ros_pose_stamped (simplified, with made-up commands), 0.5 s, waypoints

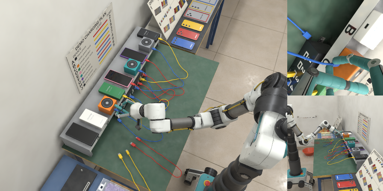R 681 -20 128, 77 -3 -64, 64 8 77, 35, tips 0 53 154, 4 -2 196, -13 -6 197. Base. Camera 223 572 1385, 25 -49 -83, -90 -44 -1
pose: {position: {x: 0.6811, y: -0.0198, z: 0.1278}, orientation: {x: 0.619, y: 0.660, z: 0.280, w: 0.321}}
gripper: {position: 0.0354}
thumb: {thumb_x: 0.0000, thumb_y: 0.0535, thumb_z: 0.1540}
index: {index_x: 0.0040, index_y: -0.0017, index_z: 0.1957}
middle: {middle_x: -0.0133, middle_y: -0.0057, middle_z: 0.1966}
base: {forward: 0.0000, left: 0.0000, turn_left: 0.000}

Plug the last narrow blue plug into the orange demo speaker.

pose: {position: {x: 0.6721, y: -0.0248, z: 0.1234}, orientation: {x: 0.617, y: 0.660, z: 0.283, w: 0.321}}
gripper: {position: 0.0206}
index: {index_x: -0.0027, index_y: 0.0015, index_z: 0.1944}
middle: {middle_x: -0.0069, middle_y: 0.0007, middle_z: 0.1973}
base: {forward: 0.0001, left: -0.0001, turn_left: 0.000}
